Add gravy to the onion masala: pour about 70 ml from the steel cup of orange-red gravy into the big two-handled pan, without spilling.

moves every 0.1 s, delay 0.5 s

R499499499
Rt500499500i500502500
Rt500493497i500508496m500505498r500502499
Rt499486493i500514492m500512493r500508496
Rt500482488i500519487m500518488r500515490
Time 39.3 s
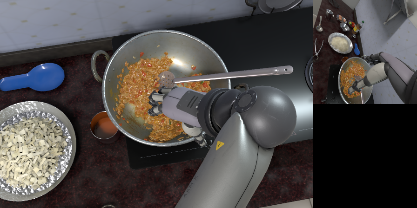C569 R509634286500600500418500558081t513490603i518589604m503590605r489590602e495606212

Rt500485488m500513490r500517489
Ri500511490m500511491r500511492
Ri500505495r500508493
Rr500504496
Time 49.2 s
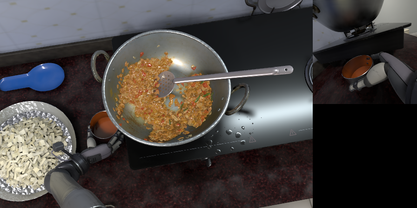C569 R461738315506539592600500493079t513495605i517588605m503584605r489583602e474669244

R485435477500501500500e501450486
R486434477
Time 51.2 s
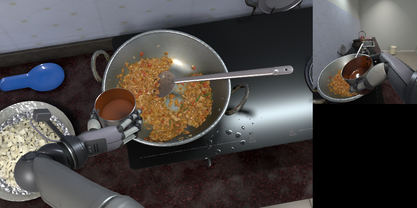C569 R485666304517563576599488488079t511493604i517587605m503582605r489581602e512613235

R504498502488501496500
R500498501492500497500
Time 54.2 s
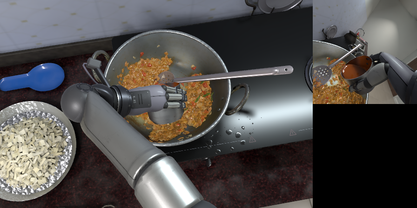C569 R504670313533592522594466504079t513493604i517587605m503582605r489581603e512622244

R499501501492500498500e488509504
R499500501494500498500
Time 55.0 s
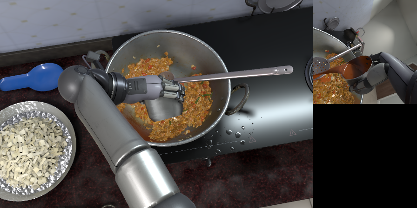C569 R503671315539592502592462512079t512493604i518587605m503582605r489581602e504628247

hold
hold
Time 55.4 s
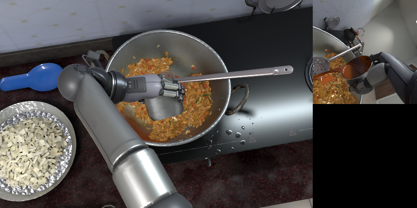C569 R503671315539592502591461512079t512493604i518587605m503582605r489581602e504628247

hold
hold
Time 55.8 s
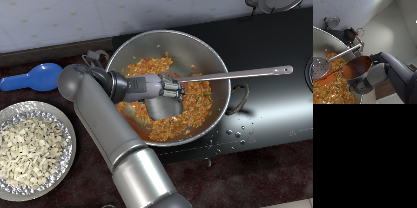C569 R503671315539592502591461512079t512493604i518587605m503582605r489581602e504628247

R501498496504500501500
R501497494509500503500
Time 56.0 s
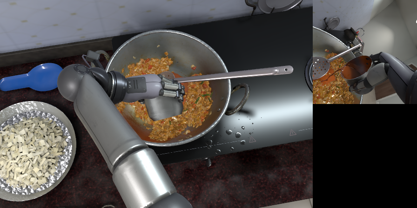C569 R503671315539592502591461512079t512493604i518587605m503582605r489581602e504628247

R502495491516500505500
R503494489520500506500
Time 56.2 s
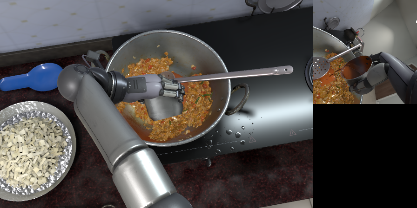C569 R503671315539592502591461512079t512493604i518587605m503582605r489581602e504628247

R503494489523500507500e519475482
R503494490524500507500
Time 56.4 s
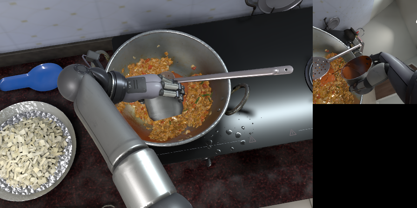C569 R503671315539592502591461512079t512493604i518587605m503582605r489581602e504628247

R502496490524500507500i499488503r501495500
R502498491524500507500
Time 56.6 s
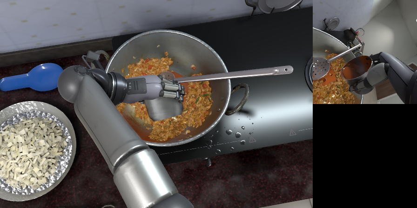C569 R503671315538592507592462510079t512493604i518587605m503582605r489581602e506625245

R500499491524500507500
R496499491524500508500
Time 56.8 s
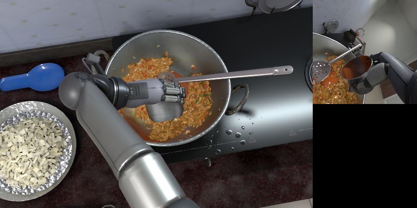C569 R504670313534592518593464506079t512493604i518587605m503582605r489581602e510621242

R486498489524500508500
R475496485524500507500
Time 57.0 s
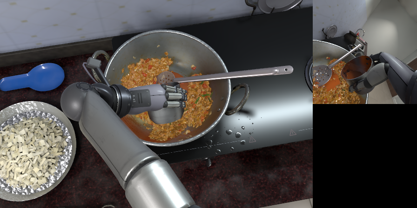C569 R504669312531590530595467501079t512493604i518587605m503582605r489581602e512617239

R459492481523500507500
R445490477523500507500
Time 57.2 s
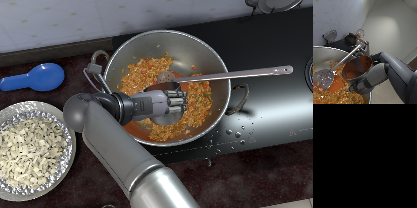C569 R504669312527586542596471497079t512493604i518587605m503582605r490581602e514615237

R436490475523501507500
R433494475523501507500
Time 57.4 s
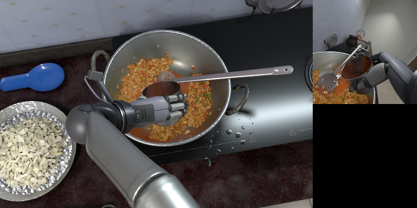C569 R503669311524581554597476493079t512493604i517587605m503582605r490581602e515613235

R432501477523500507500t501532501r500494501
R433511479522499507500
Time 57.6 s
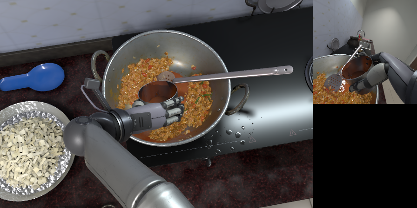C569 R499668309521574564598481491079t512493604i517587605m503582605r490581602e512611232

R438525484518498505500
R444538490514497504500
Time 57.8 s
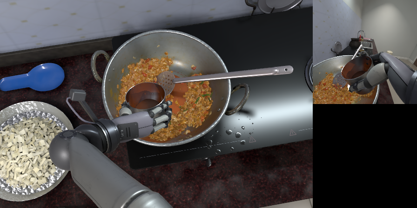C569 R490666306518565573598486488079t512493604i517587605m503582605r490581602e506611230

R456551498
R468560505504496502500
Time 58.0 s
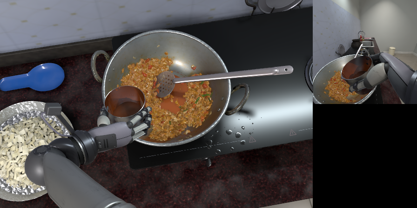C569 R479665302516556581599491486079t512493604i517587605m503582605r490581602e498612228

R482565511
R493568514500497500500
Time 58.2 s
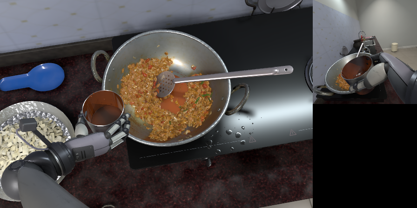C569 R468667300514546588599497486079t512493604i517587605m503582605r489581602e489616227

R501568517500497500500
R507568518
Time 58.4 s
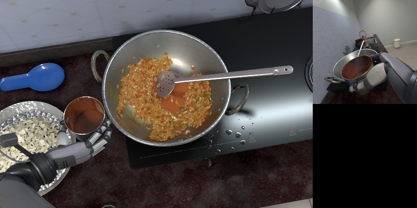C569 R459673298512539591599499487079t512493604i517587605m503582605r489581602e481622228

R512567520500498500500e490547515
R516565520500498500500
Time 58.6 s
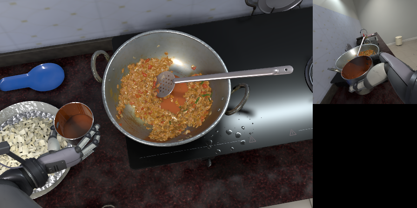C569 R453683300510538592599501489079t512493604i517587605m503582605r489581602e476630230

R517560518
R517553516
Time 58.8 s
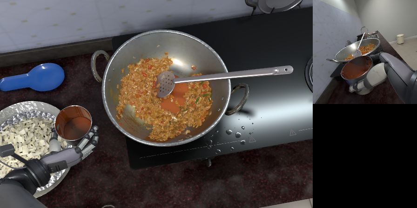C569 R452694302509538592600501490079t512493604i517587605m503582605r489581602e473637233

R515545513
R512538510
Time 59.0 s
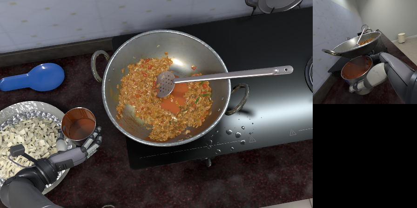C569 R453706306508537592600501491079t512493604i517587605m503582605r489581602e471645236

R509530507
R507524504
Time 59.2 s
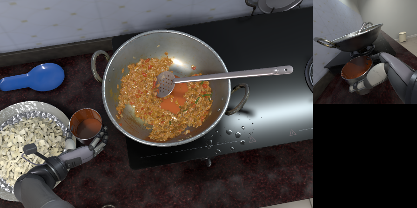C569 R456716309507537592600500492079t512493604i517587605m503582605r489581602e470653238

R505517502
R503511500
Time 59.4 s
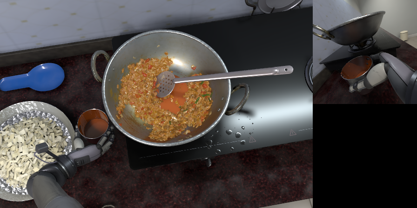C569 R459725312507538592600500493079t512493604i517587605m503582605r489581602e471660240

R501506499
hold
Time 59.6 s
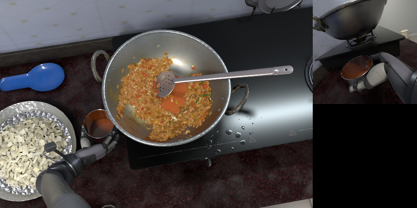C569 R460732314506538592600500493079t512493604i517587605m503582605r489581602e471665241

hold
hold
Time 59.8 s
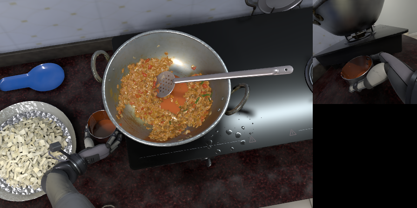C569 R461736315506538592600500493079t512493604i517587605m503582605r489581602e471668241

Rt501524502i500492502m500493500r500496500
Rt500508502i500497501m500498500r500499500
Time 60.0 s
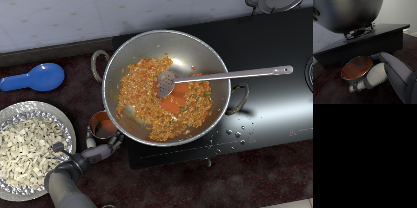C569 R462738315506538592600500493079t512493604i517587605m503582605r489581602e471670241

Rt500499500i500501500m500501500r500501500
Rt500499500i500502499m500502500r500503500
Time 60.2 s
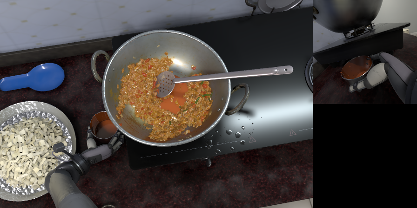C569 R462738315506537593600500493079t512493604i517587605m503582605r489581602e471670241

Rt500498499i500503498m500504500r500504500
Rt500498499i500505497m500505500r500505500
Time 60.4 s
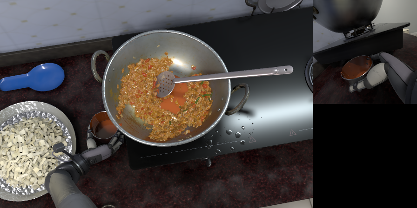C569 R462738315506537592600500493079t512493604i518587605m503582605r489581602e471670241

Rt500490495i500513492m500513495r500514495
Rt500489494i500515490r500513495
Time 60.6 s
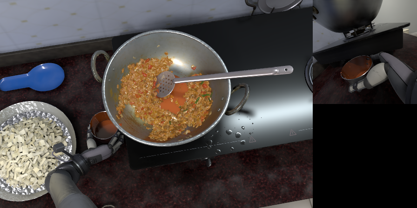C569 R462738315506538592600500493081t512492604i518588605m503582605r489581602e471670241

Rt500493496i500510493m500509496
Rt500499499i500500499
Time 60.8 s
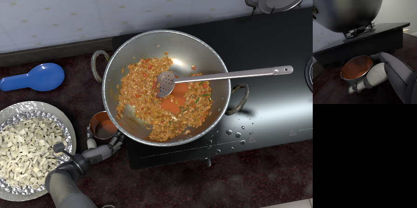C569 R462738315506538592600500493081t513490603i518589604m503584605r489583602e471670241

hold
R499496495
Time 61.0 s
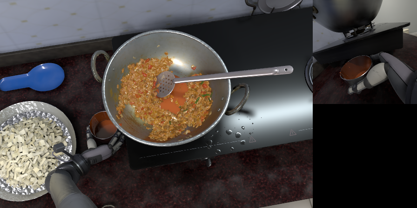C569 R462738315506538592600500493081t513489602i518590604m503587605r489586602e471670241

R498492490i500498501
R495486482
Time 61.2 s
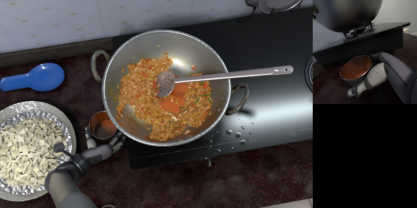C569 R462738315506538592600500493081t513481599i518600599m503595601r489596598e471670241

R493480475
R489472470
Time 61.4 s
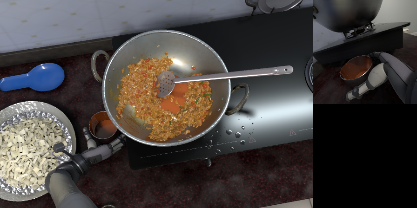C569 R462738315506538592600500493081t513481598i518600598m503598601r489597597e471670241

R486465467
R483460468
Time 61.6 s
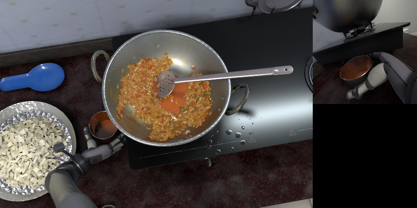C569 R462738315506538592600500493081t513482599i518598599m503598601r489598597e471669241

R482458470
R484462476e496469484
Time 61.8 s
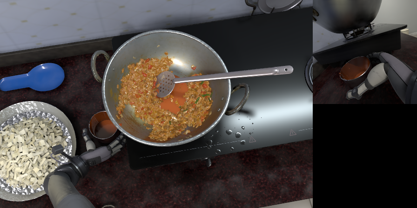C569 R461736312506538592600500493081t513482599i518597599m503598601r489598597e470665240

R487470482
R492481489
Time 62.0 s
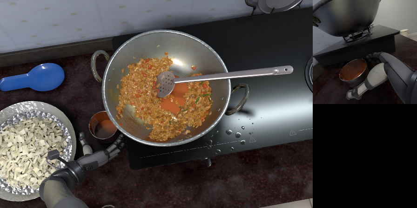C569 R459732307506538592600501493081t513482599i518597599m503598601r489598597e469659238

hold
hold
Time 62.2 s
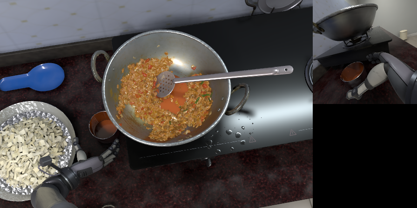C569 R456725302506538592600501493081t513482599i518597599m503598601r489598597e468653236

R500498499
hold
